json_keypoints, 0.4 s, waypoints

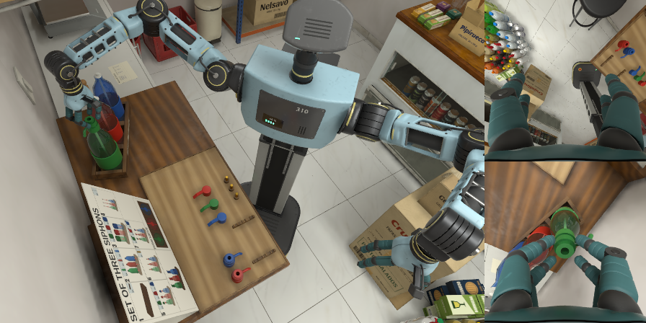R 283 -631 307, 0 0 -100, 99 -14 0, 28, tips 18 -22 131, 19 23 131, -19 23 131, -19 -22 131. L 465 346 445, 0 0 -100, 0 -100 0, 112, tips 19 66 131, 19 -66 131, -19 -66 131, -19 66 131. Base. Camera 780 47 1165, -52 -14 -84, -35 94 7
{"right": {"points": [282.5, -630.5, 427.1, 258.7, -627.5, 307.0, 306.6, -634.1, 307.1], "thumb": [18.4, -22.0, 131.4], "index": [18.6, 22.7, 131.4], "middle": [-18.6, 22.6, 131.3], "ring": [-18.6, -22.3, 131.3]}, "left": {"points": [465.2, 346.0, 564.8, 465.1, 280.1, 444.8, 464.9, 411.8, 444.7], "thumb": [18.6, 66.1, 131.0], "index": [18.6, -66.1, 131.0], "middle": [-18.6, -66.1, 131.0], "ring": [-18.6, 66.1, 131.0]}, "base": [0.0, 0.0, 0.000]}

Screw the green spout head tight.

{"right": {"points": [282.2, -630.7, 430.5, 264.5, -646.2, 310.4, 300.3, -615.0, 310.5], "thumb": [18.5, -21.9, 131.8], "index": [18.6, 22.5, 131.6], "middle": [-18.6, 22.4, 131.4], "ring": [-18.6, -22.3, 131.4]}, "left": {"points": [465.4, 345.9, 564.6, 465.2, 280.0, 444.7, 465.0, 411.7, 444.6]}, "base": [0.1, -0.1, 0.000]}
